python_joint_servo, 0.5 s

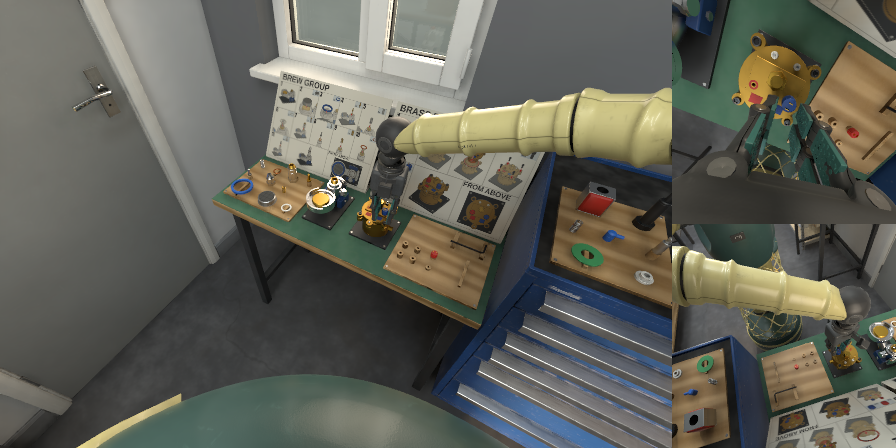R joints 105 2 61 86 108 64 69, 717 204 852, 0 0 -100, 12 -99 0, 27. Torso joints 624. Camera 120 37 1471, 60 31 -74, 46 -89 0
arm.servo_j([1.826, 0.040, 1.064, 1.509, 1.890, 1.110, 1.204])
arm.gripper.move(0.027)
torso.move(0.624)

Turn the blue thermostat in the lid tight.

arm.servo_j([1.778, 0.086, 1.125, 1.512, 1.823, 1.167, 0.406])
arm.gripper.move(0.023)
